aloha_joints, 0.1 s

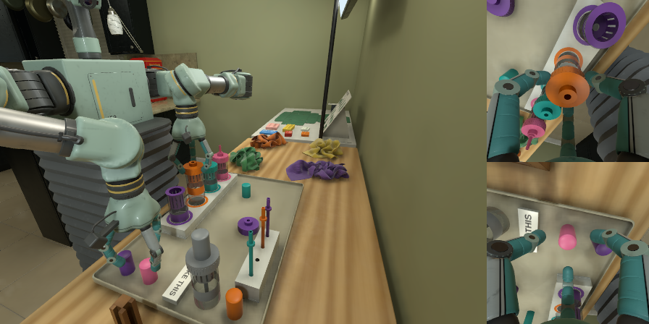R joints 108 54 -127 121 -114 77 61, 411 -285 78, 0 0 -100, -95 31 0, 70, tips 0 -43 147, 37 21 147, -37 22 146. L joints 88 11 -84 116 -129 118 -54, 368 -21 158, 0 0 -100, -49 -87 0, 53, tips 0 34 146, 29 -18 146, -30 -17 146. Torso joints 404. Base. Camera 739 -537 431, -35 85 -39, 93 37 -2
[1.536, 0.191, -1.469, 2.020, -2.256, 2.053, -0.944, 0.37, 0.000, 0.034, 0.146, 0.029, -0.018, 0.146, -0.030, -0.017, 0.146, 1.881, 0.941, -2.214, 2.108, -1.993, 1.349, 1.057, 0.49, 0.000, -0.043, 0.147, 0.037, 0.021, 0.147, -0.037, 0.022, 0.146, 0.404, 0.000, 0.000, 0.000]

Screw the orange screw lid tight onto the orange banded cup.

[1.527, 0.199, -1.468, 2.016, -2.250, 2.048, -0.952, 0.27, 0.000, 0.012, 0.138, 0.001, -0.002, 0.132, -0.001, -0.001, 0.132, 1.869, 0.938, -2.215, 2.107, -2.001, 1.341, 1.066, 0.41, 0.000, -0.034, 0.147, 0.029, 0.017, 0.147, -0.030, 0.018, 0.147, 0.404, 0.000, 0.000, 0.000]
